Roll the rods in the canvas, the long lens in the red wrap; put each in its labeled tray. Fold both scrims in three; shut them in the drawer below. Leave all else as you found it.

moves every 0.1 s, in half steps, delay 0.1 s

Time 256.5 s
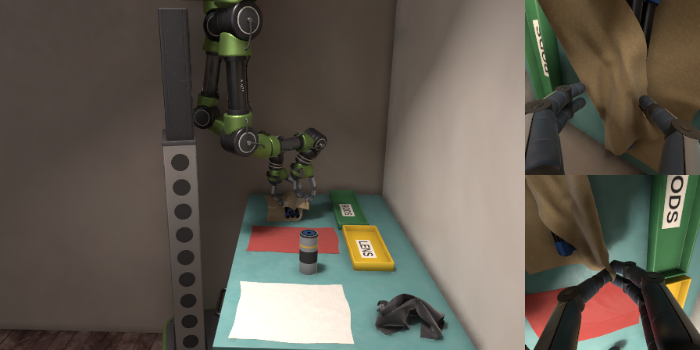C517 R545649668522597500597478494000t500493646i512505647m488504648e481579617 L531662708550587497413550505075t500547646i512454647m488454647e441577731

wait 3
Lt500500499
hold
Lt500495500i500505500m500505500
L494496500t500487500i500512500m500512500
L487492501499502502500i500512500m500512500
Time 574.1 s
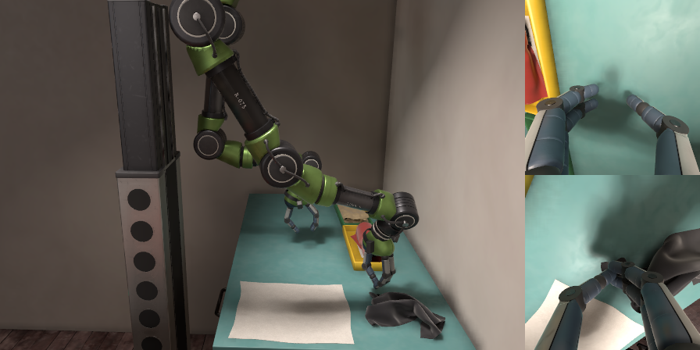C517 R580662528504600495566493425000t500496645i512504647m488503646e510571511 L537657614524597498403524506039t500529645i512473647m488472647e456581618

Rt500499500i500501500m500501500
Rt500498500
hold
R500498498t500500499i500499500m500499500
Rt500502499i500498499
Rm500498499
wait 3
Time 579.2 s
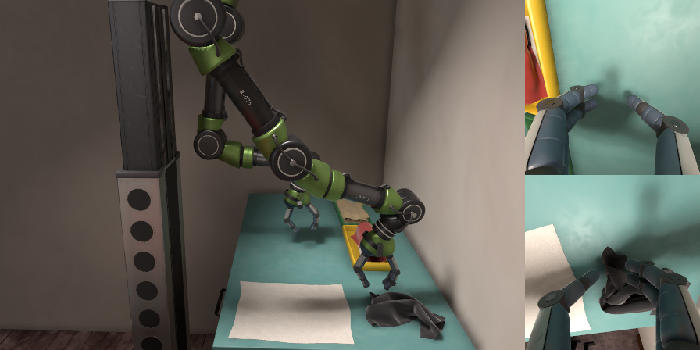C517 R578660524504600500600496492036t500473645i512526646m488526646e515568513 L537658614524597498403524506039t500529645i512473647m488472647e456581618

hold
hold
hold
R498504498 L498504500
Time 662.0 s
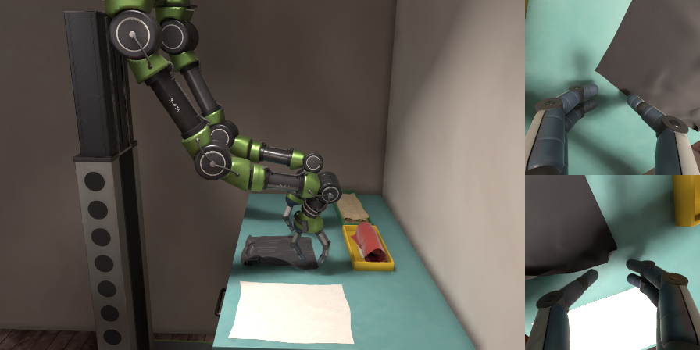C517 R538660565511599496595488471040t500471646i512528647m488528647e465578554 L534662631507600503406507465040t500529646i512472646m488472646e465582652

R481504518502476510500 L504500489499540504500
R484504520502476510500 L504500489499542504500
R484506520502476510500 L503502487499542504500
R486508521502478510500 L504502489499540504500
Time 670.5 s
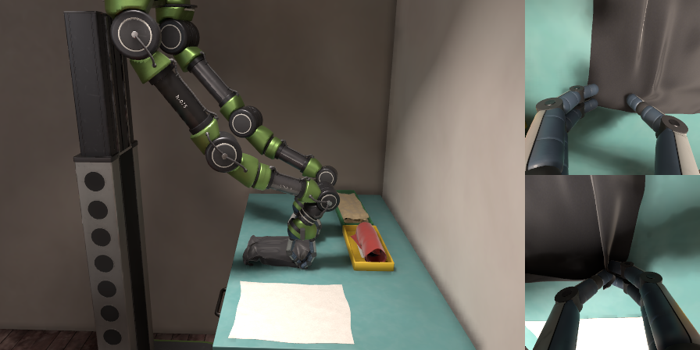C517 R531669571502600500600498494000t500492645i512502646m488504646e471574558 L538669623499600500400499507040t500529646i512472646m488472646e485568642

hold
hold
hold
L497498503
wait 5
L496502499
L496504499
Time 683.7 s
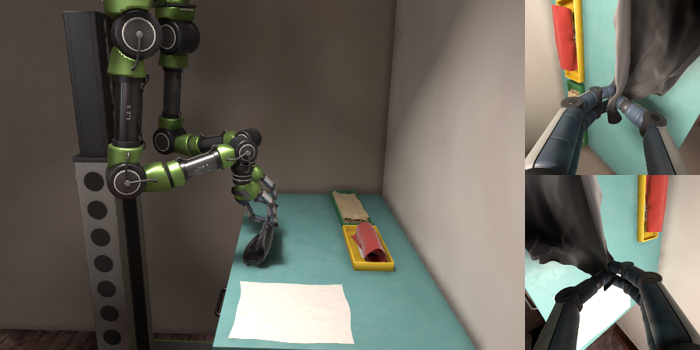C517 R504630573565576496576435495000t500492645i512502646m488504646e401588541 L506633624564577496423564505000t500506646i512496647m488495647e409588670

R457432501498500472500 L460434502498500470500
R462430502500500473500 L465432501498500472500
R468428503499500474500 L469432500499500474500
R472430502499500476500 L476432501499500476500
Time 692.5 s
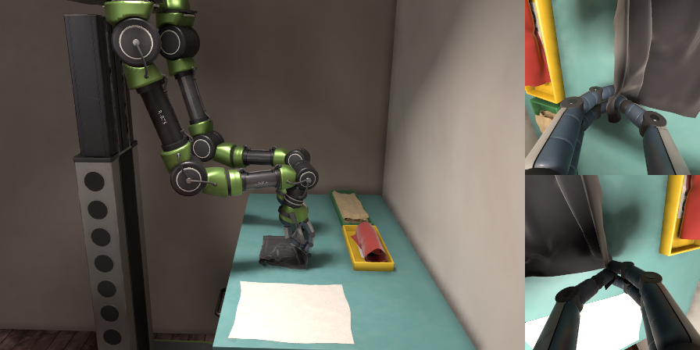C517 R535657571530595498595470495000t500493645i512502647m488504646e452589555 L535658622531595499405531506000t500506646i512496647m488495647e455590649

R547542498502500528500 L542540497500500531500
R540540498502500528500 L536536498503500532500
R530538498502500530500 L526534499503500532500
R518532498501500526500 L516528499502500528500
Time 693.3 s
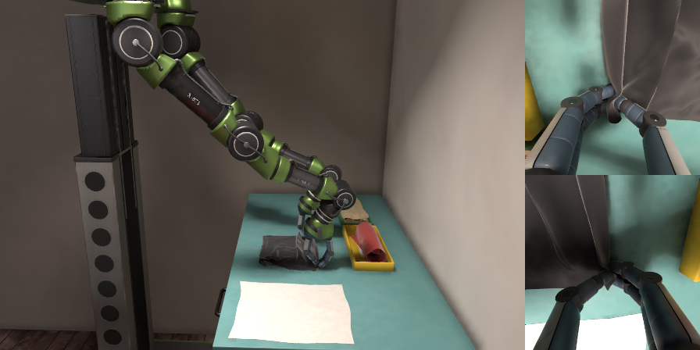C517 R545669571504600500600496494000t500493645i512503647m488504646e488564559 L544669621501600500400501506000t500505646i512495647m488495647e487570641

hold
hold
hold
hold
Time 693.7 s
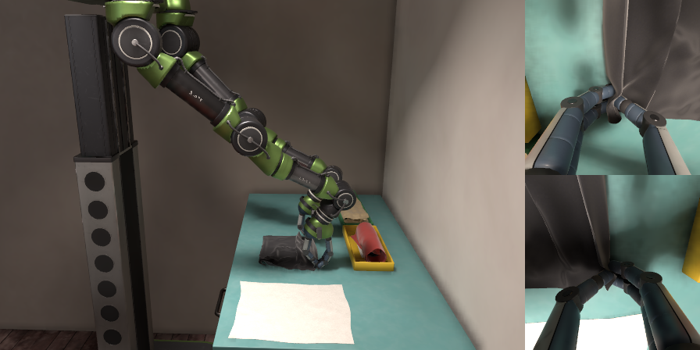C517 R544668571503600500600497494000t500493645i512503647m488504646e489563560 L543669621500600500400500506000t500505646i512495647m488495647e489569641

hold
R494496499 L494496501
L492494502
hold
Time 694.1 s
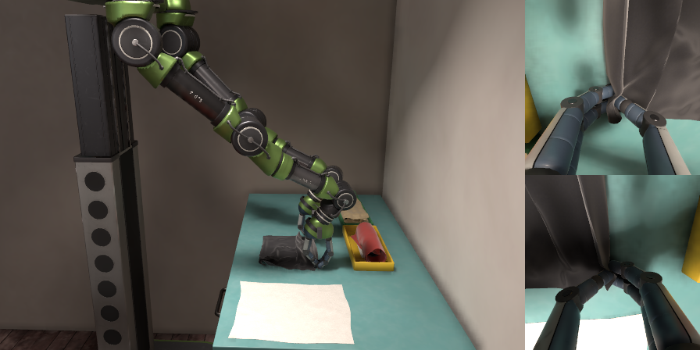C517 R545669571503600500600497494000t500493645i512503647m488504646e489564559 L543669621500600500400500506000t500505646i512495647m488495647e488570641

hold
hold
R496496499 L498498500500500498500
R496496499499500496500t500516491i500487493m500489494 Lt500482489i500513493m500513493
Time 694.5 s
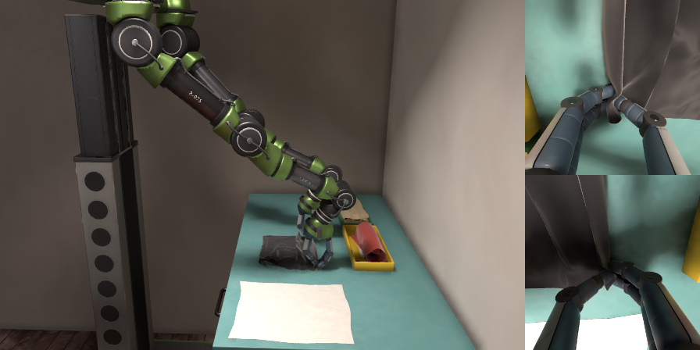C517 R544669571503600500600497494000t500493645i512503647m488504646e489564559 L543668621501600500400501506000t500505646i512495647m488495647e487571641

R498496498500500492500t500499497i500505498m500505498 L500496502501500496500t500501497i500496498m500497498
R498496498500500490500t500484500i500519500m500518500 L502496502501500494500t500516499i500485499m500481500
R500494500499500488500t500482501i500525500m500523501 L504494501500500492500t500523500i500479500m500481500
R500494500499500488500t500479503i500522501m500521502 L504494499498500492500t500523501i500479501m500480501
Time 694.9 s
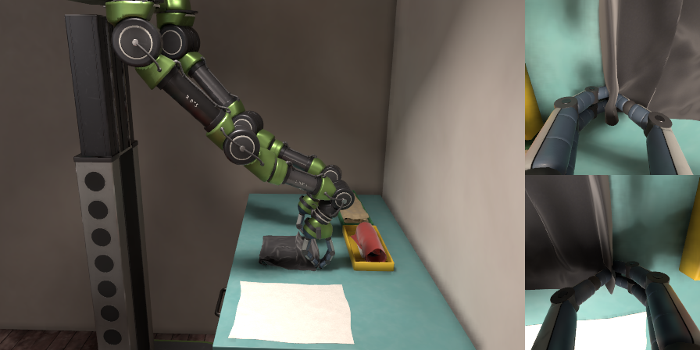C517 R545668571508600500600492494018t500482644i512517646m488518646e482571559 L544668621504600500400504506017t500518645i512484646m488482646e485572642

R500496500499500488500t500489501i500512500m500511501 L504496499498500492500t500512501i500487501m500489501
R500496500i500504500m500504500 Li500495500m500495500
hold
R498498500500500498500
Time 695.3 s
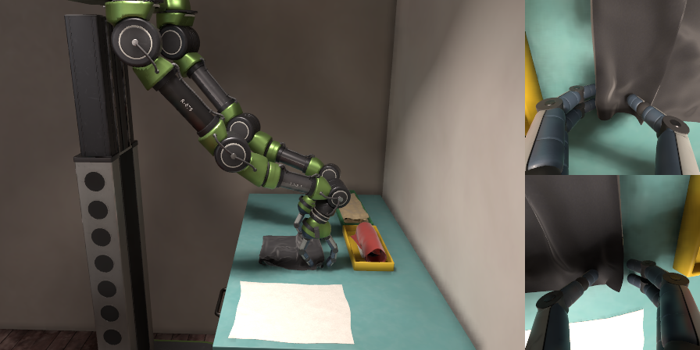C517 R546668571513599499599487494040t500471645i512528647m488528647e477575558 L545668621507600500400507506040t500530646i512472646m488472646e483574643

hold
hold
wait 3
R496496499
hold
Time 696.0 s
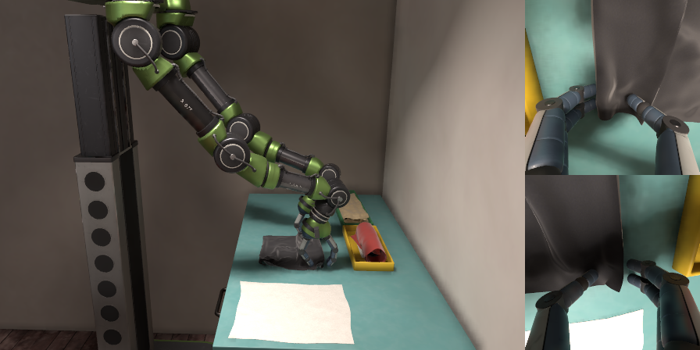C517 R545668571513599499599487494040t500471645i512528647m488528647e477575558 L545668621507600500400507506040t500530646i512472646m488472646e483574643

hold
hold
R498496500
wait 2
R496486501499500496500 L498488502501494496500
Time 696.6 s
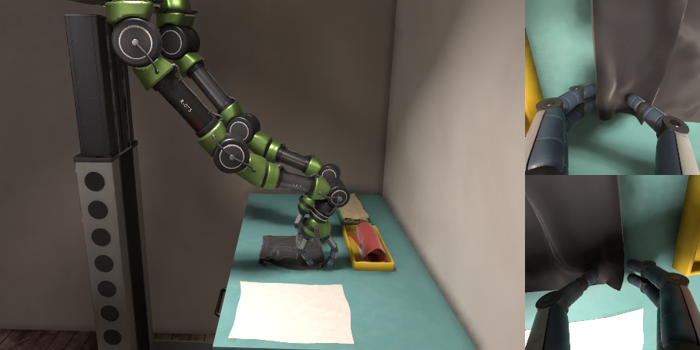C517 R545668571513599499599487494040t500471645i512528647m488528647e476575558 L545668621507600500400507506040t500530646i512472646m488472646e483574643

R496474499499500494500 L500478502500490492500
R492462500499502488500 L501464504501482485500
R485456499499504484500 L503454505500474482500
R478462501499510484500 L504460507501466484500
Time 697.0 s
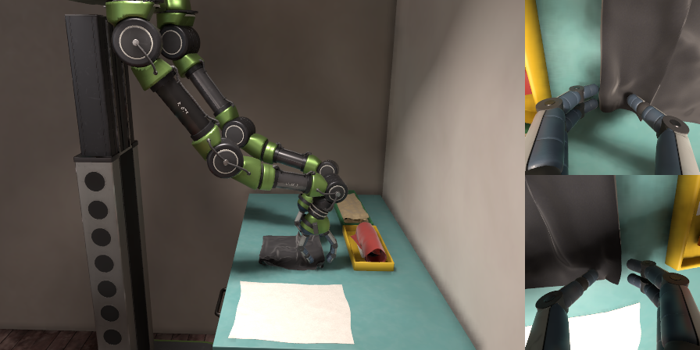C517 R545663571519598499598481493040t500471645i512528647m488528647e469581557 L546663622513599501401514497040t500530646i512472646m488472646e476580645

R472472504497516484500 L506472509499462488500
R462484506497520486500 L508484510501460494500
R457490509498520488500 L511490514502460498500
R445492512498520488500 L514492516502460498500
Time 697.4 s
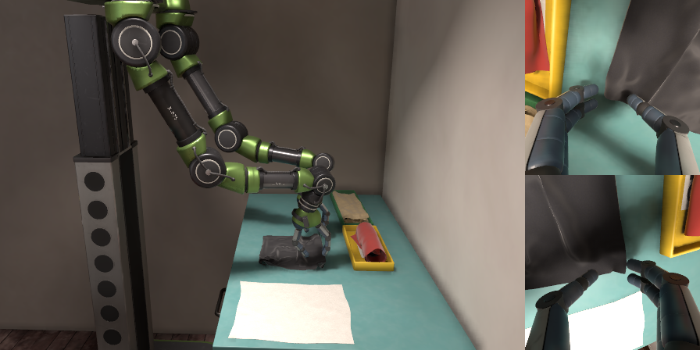C517 R540659571527596495595473484040t500471645i512528647m488528647e457587556 L547660623518598505405519475040t500530646i512472646m488472646e472582647

R437492513498520488500 L514492519502458498500
R424492516497522486500 L513492522502458498500
R416494518497522486500 L513492524500458498500
R407496522497522486500 L514494528499460496500
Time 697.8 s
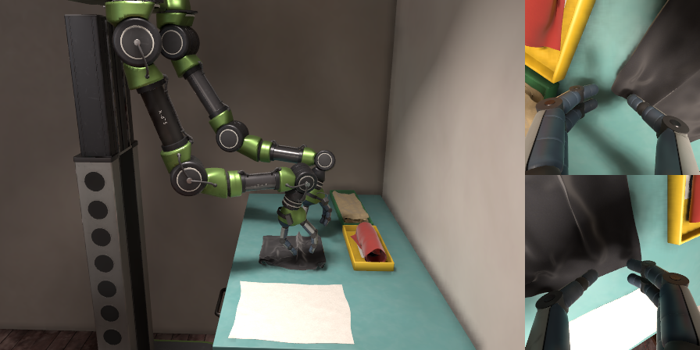C517 R528658574533594489590466473040t500471645i512528647m488528647e442592555 L550659627517598510414520453040t500530646i512472646m488472646e473582649

R405498522498520488500 L516496529499460496500
R416498520498516490500 L514498526502468498500
R433500514499512494500 L510498518502476498500
R461500508 L504498511502486500500
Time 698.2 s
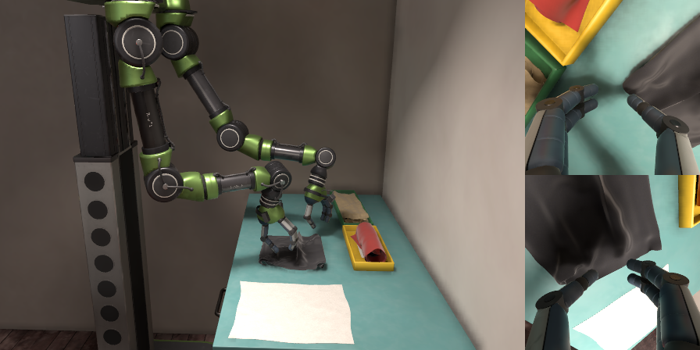C517 R514657577537592484584460465040t500471645i512528647m488528647e427594551 L553658631516598514425521437040t500530646i512472646m488472646e474582650

L501500506
L500500502500498500500
R498498500
hold
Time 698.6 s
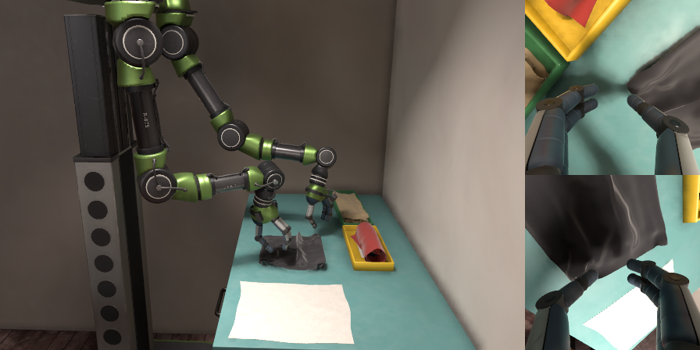C517 R512657578537591484584460464040t500471645i512528647m488528647e425595551 L553658632515598515427521435040t500530646i512472646m488472646e474581651

hold
L496498499
hold
R500504500 L498502498
R502510502 L500510498
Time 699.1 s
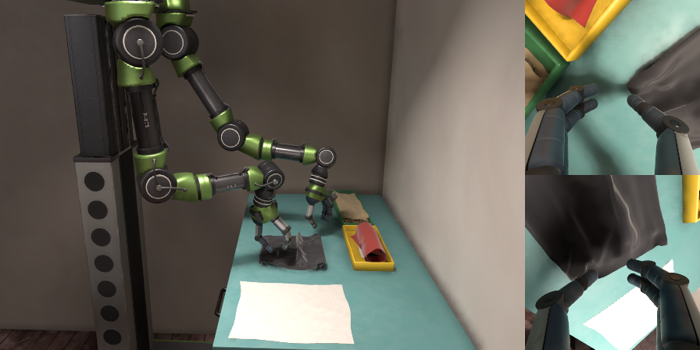C517 R512657578537591484584460464040t500471645i512528647m488528647e425595551 L553658632516598515427521435040t500530646i512472646m488472646e474582651

R507520503 L502520498
R509528506 L502528498
R509534506 L502534498
R509536506 L503534495
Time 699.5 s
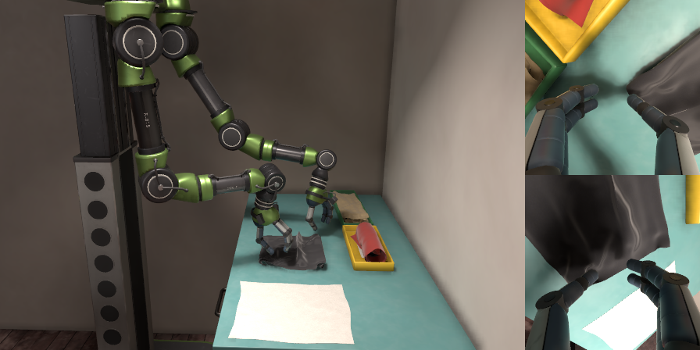C517 R513661578537591484584460464040t500471645i512528647m488528647e427594552 L553662632516598515427521435040t500530646i512472646m488472646e476580650

R507530505 L501528496
R505520503 L502520498
R502510502 L498512498
hold
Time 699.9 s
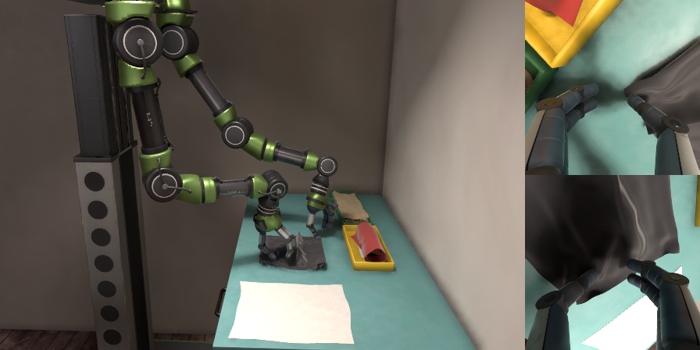C517 R515666579537591484584460464040t500471645i512528647m488528647e429594552 L554667631515598515427521435040t500530646i512472646m488472646e478579649

L498500500
R498500500
hold
hold
Lt500499500
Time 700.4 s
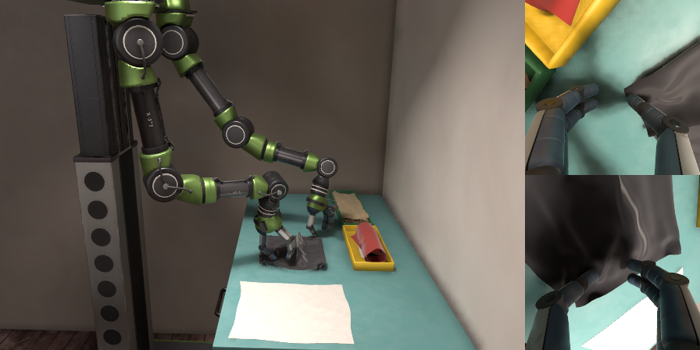C517 R515666579537591484584460464040t500471645i512528647m488528647e429594552 L554667631516598515427521435040t500529646i512472646m488472646e478579649

hold
L500498498
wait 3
L498500500
L498502500
L498504502
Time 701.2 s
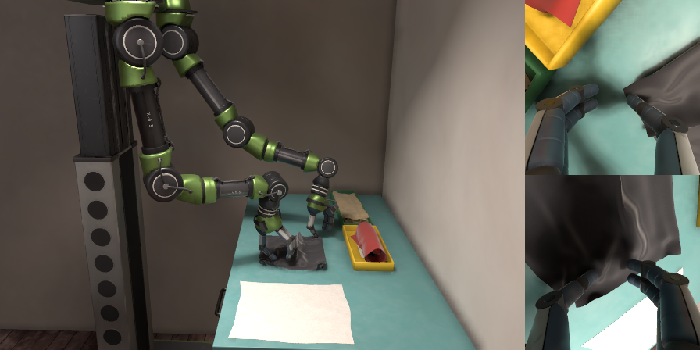C517 R515666579537591484584460464040t500471645i512528647m488528647e429594552 L554668631516598515427521435039t500528646i512472646m488472646e479578649

L498504502t500501500
hold
L498504500
hold
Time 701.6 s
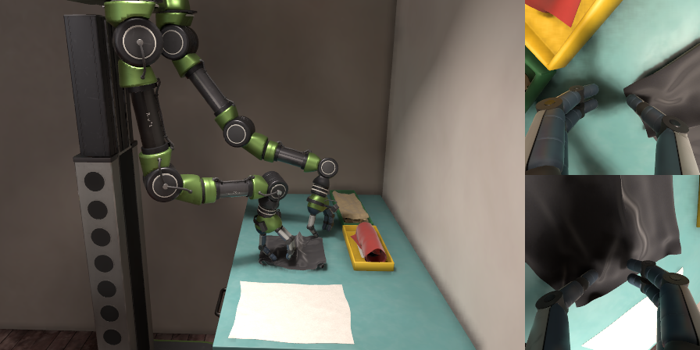C517 R515666579537591484584460464040t500471645i512528647m488528647e429594552 L554668631516598514427521435039t500528645i512472646m488472646e479578649

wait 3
L496504501t500502500
Lt500502501
R495500497
R489502494 L496506501
R481502490 Lt500503501
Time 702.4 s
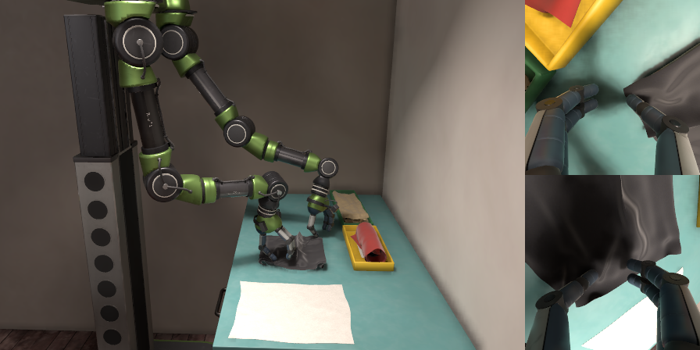C517 R515666579537591484584460464040t500471645i512528647m488528647e428594552 L554668631515598514427521435039t500528645i512472646m488472646e480578649

R477502487
R476504485 L498504500
R476504485
R477506487
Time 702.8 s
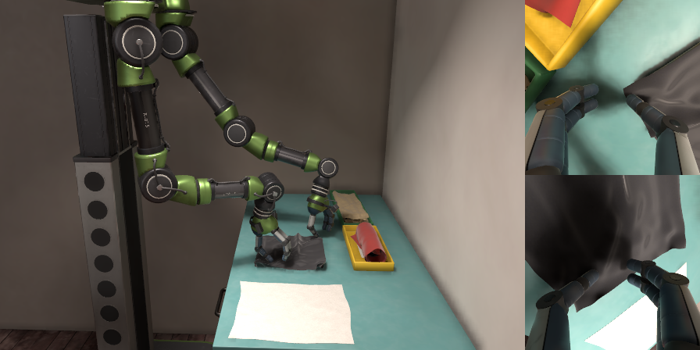C517 R511667576537591484584460464039t500473645i512528647m488528647e425595551 L555668631515598514427521435039t500528645i512472646m488472646e480578649

R477506487t500497501 Lt500504501
R476506485 L496506501
R474506485t500495502
R474506483t500494502
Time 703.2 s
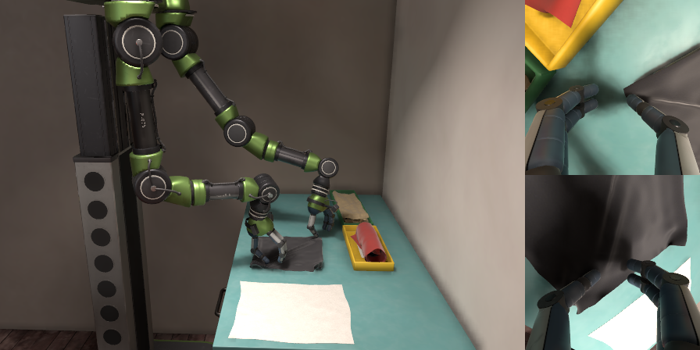C517 R507667574537591484584460464036t500475644i512528647m488528647e421595549 L555668631515598514427521435039t500529645i512472646m488472646e480578649

R474508483t500493502 L496504501
R474508483t500492502
R474508483t500491502 L496506501
R472508483t500489502
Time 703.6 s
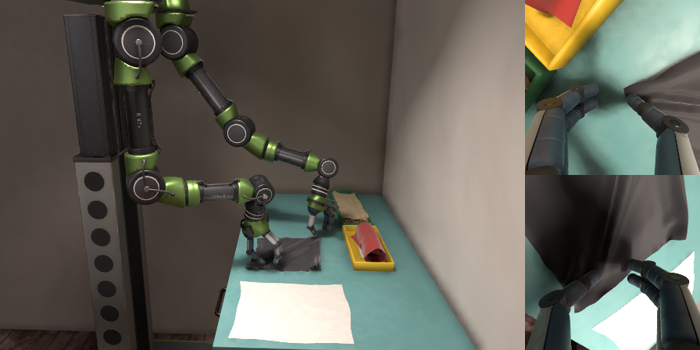C517 R504667572537591484584460463036t500476645i512528647m488528647e417595548 L555668631515598514427521435040t500529645i512472646m488472646e480578649

R472510483
R474510485t500488502
Rt500487502
R486510493498500500500t500486502
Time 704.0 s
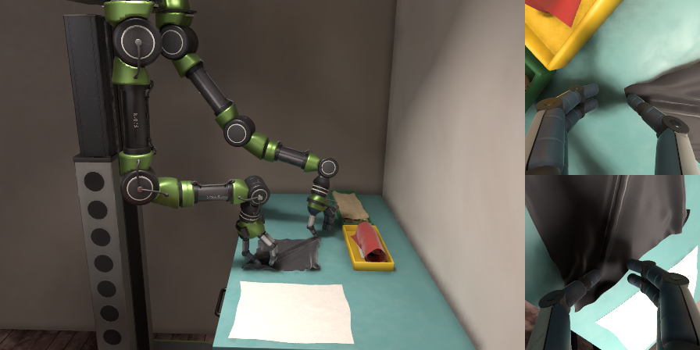C517 R501667570538591485584459463036t500476645i512528647m488528647e413594547 L555668631515598514427521435040t500529645i512472646m488472646e480578649

Rt500485503
Rt500484503
Rt500483503 L498504500
R493508495t500482502
R496500499 L496494501t500502501
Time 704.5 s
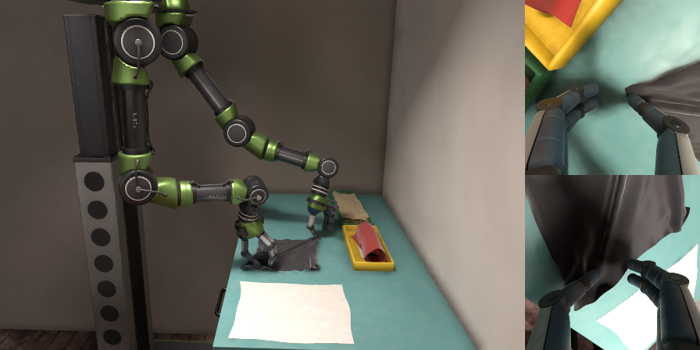C517 R501667570538591484583459463037t500474645i512528647m488528647e413594547 L555668631515598514427521435041t500530645i512472646m488472646e480578649

R498490500498500500500t500482502 L494484501
R510472500498502500500t500483502 L484468501502506498500t500500501
R527454500498506498500 L470452502503512495500t500498500
R547446498497508497500t500496501 L449450503505518493500t500497499
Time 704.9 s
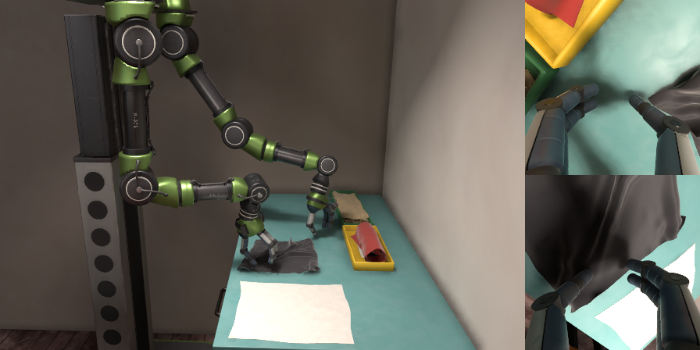C517 R502663570537591483583459462054t500458647i512528647m488528647e414595547 L553663631517598514425522437042t500532647i512472646m488472646e475581650

R560448495497512497500t500510499 L433456504506522491500
R568466492500512500500t500513499 L425470504506524491500
R574482491501512506500t500511498 L425480502506524491500
R576492492504512509500t500506499 L426488497506526491500
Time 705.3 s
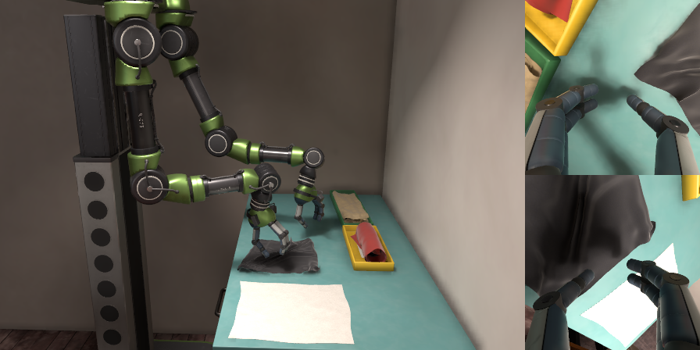C517 R513657569536591480581459457043t500468646i512528647m488528647e424595550 L542657632524596514419528448040t500529645i512472646m488472646e459589652

R576498494506512511500 L425492495506526491500
R576498494506512509500 L424494490506526489500
R576500494506512509500 L421494486506524489500
R578498494506512509500 L421494482504524489500
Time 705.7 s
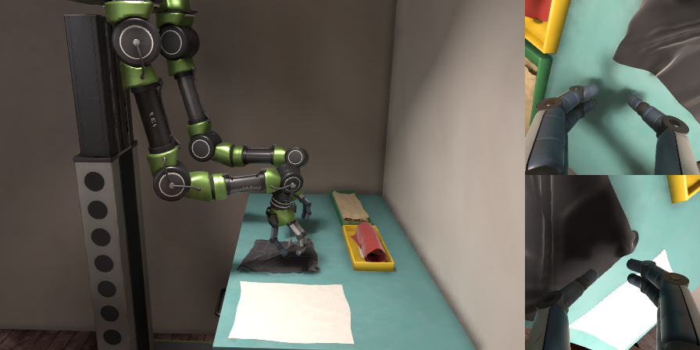C517 R526657568529594481580466450041t500471646i512528647m488528647e439593553 L530656630532594513414535462040t500529645i512472646m488472646e444593654

R582500493506512511500 L420496480504524489500
R587502494508512510500 L419498476504526489500
R586502492506512509500 L419498474506524489500
R573502495506510507500 L432498478504520491500
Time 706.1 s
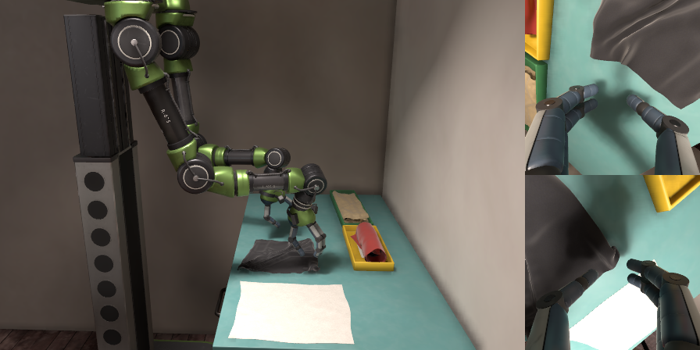C517 R540657567522596483578473443041t500471646i512528647m488528647e457587554 L517656626540591511412541475040t500529645i512472646m488472646e430595658

R554500495503508505500 L447498483503516493500
R530500498 L467500491
hold
L493500497
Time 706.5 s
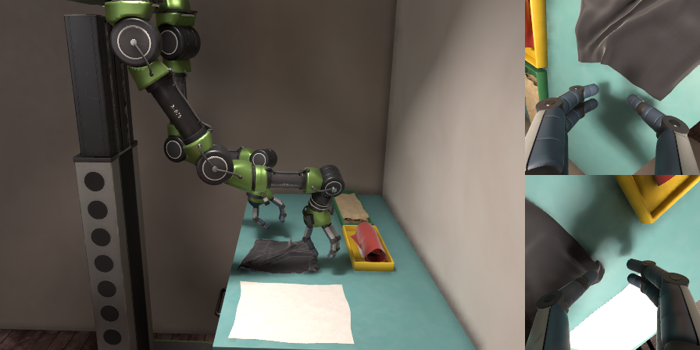C517 R548658566518597484576476440041t500471646i512528647m488528647e466582555 L510655624543590509412544482040t500529645i512472646m488472646e424595661

L498498498
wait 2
R498502498 L496504499
R496508499 L493510497
R491516498 L487518495
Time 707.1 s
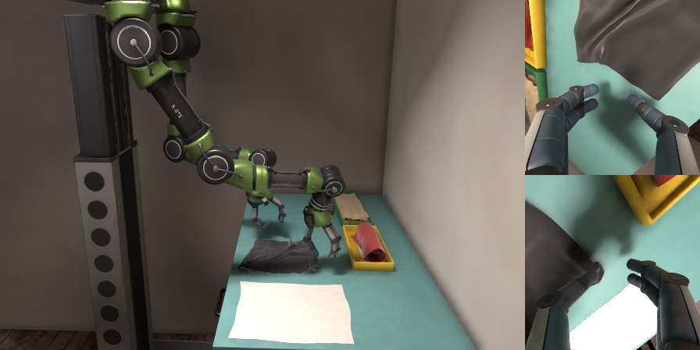C517 R548658566519597484576475440041t500471646i512528647m488528647e466582555 L510656624543590509412544482040t500529645i512472646m488472646e424595661

R487522497 L482526492
R487528495 L478530490
R487528495 L478532490
R487530495 L478532490
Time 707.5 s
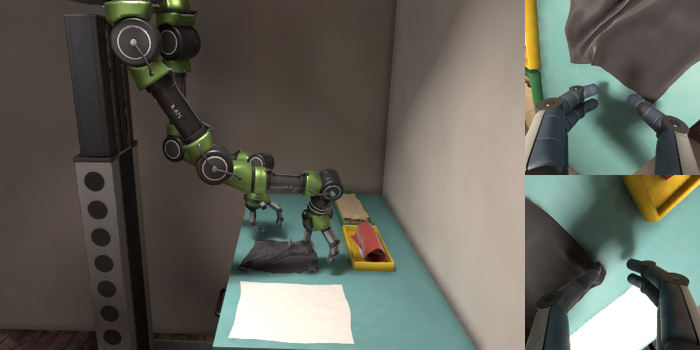C517 R546662565519597484576476440041t500471646i512528647m488528647e466583554 L507660622543590509412544482040t500529645i512472646m488472646e422595662

R487528495 L478532490
R487524495 L482526492
R491516496 L487518495
R493510497 L491510496
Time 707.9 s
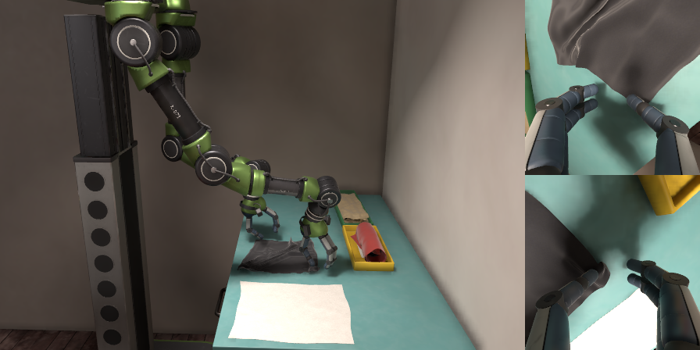C517 R544666565519597484576476440041t500471646i512528647m488528647e465583554 L504665621543590509412544482040t500529645i512472646m488472646e421594662

hold
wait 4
L500500500
R498500500
L500502502
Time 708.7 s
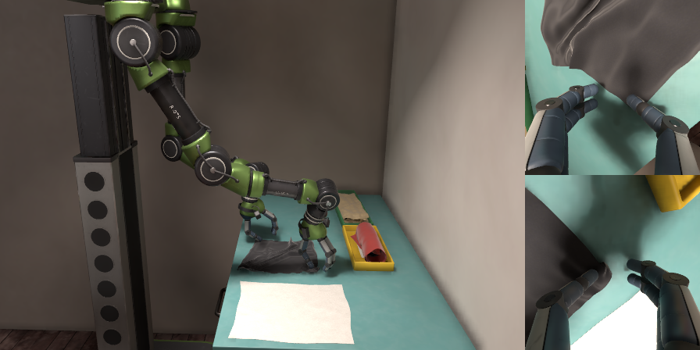C517 R544667564519597484576476440040t500471645i512528647m488528647e465583554 L503666621543590509412544482039t500529645i512472646m488472646e421594663

hold
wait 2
L495500503
L487500507t500502500
L484500512
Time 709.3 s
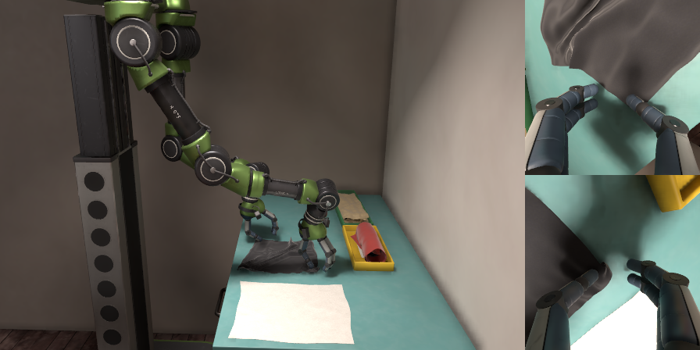C517 R544668564518597484577476440040t500471645i512528647m488528647e465583554 L503666621543590509412544482039t500528645i512472646m488472646e421594663

L482500512t500502501
L483500514
L480500512t500502501
L480500512
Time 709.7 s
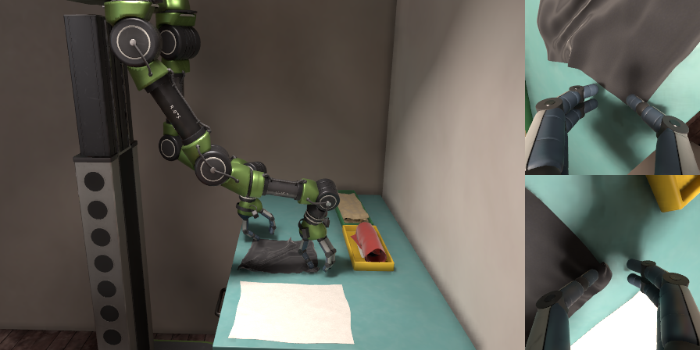C517 R544668564519597484577476440040t500471645i512528647m488528647e465583554 L500666623543590509412544482039t500528645i512472646m488472646e418594665

R500500498 L480500512
L482502512
L482502512
L482502512t500503500
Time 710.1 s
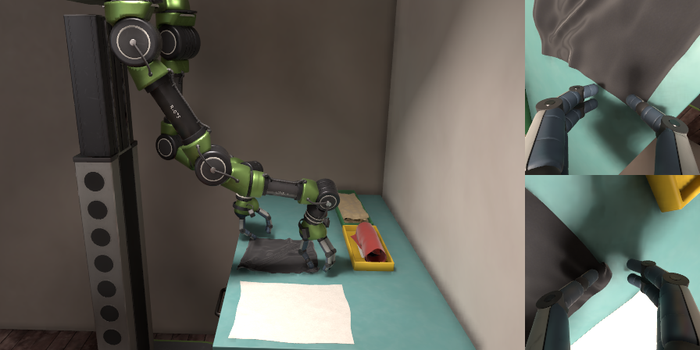C517 R544668564518597484577476440040t500471645i512528647m488528647e465583554 L498666625543590509412544482039t500528645i512472646m488472646e415594666

R498500500 L483500514
L488500509t500504501
L493500506
hold
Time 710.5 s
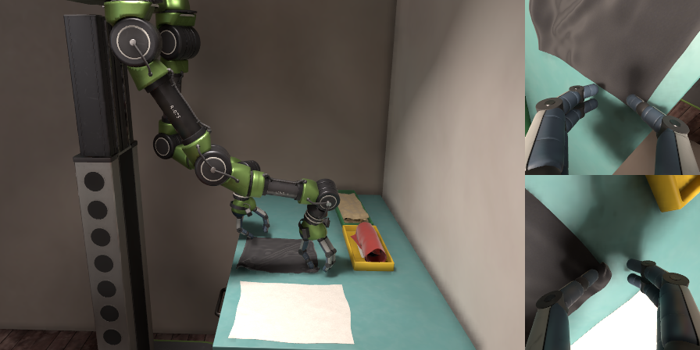C517 R544668564518597484576476440040t500471645i512528647m488528647e465583554 L495666627543590509412544482040t500529645i512472646m488472646e413593667

hold
R498488500 L496494501
R496474501 L497484503
R494458499499494496500 L499472504502502498500
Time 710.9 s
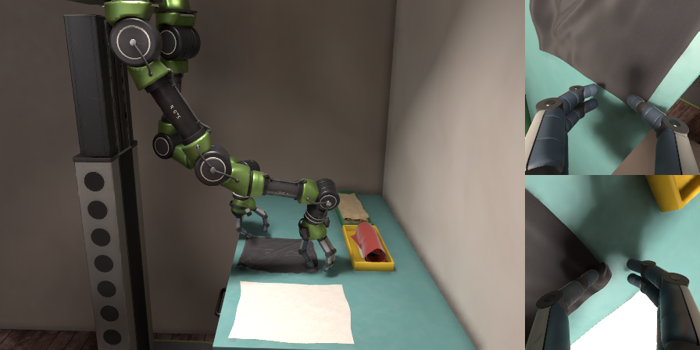C517 R544666564519597484577476440040t500471645i512528647m488528647e464583554 L495666627543590509412544482042t500531646i512472646m488472646e412593668

R485450497498486490500 L500460508t500499499
R474450491495478487500 L501458514501504496500t500498499
R462452486493474485500 L505458522501504494500
R448456478492472483500 L510462529503506493500t500499500
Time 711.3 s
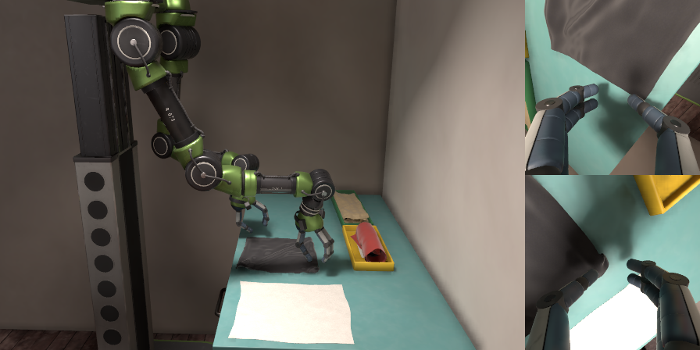C517 R541658563526595484580469449040t500471645i512528647m488528647e455588553 L496659629545589508413546484041t500530645i512472646m488472646e410593668

R437460472492472483500 L514464536503506493500
R424466467492472483500 L517468543503506493500
R414470461492472483500 L519470549502506491500
R400476454492472483500 L524476556502506491500
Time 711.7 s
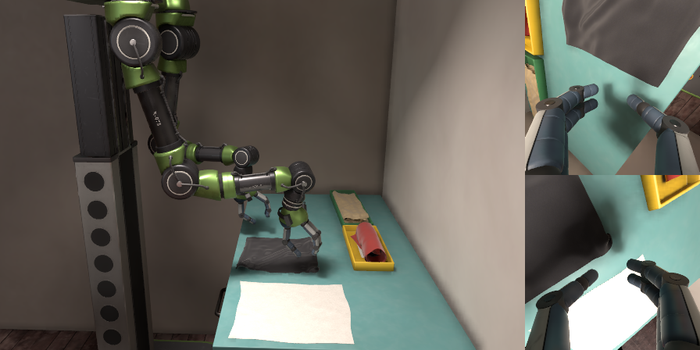C517 R530652558538591486584460464040t500471645i512528647m488528647e437593551 L499653636549587507414549487040t500529645i512472646m488472646e407592668

R395482451492474483500 L525482560502506491500
R405488457493478487500 L522488557
R427494466494484489500 L517492543501504496500
R457498479 L510496527
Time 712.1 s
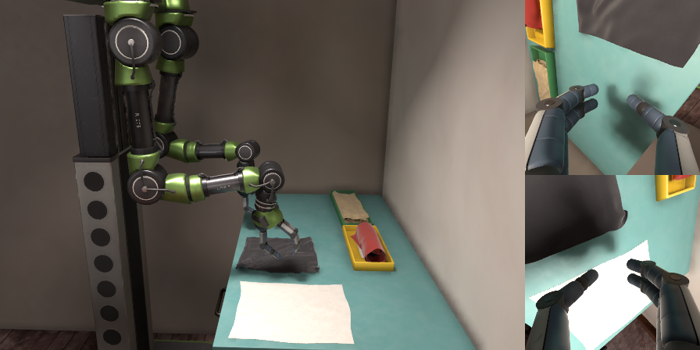C517 R514649551547587489584451477040t500471645i512528647m488528647e416595549 L503651645552585506415552490040t500529646i512472646m488472646e405592665

R479500490
L501500504
hold
hold
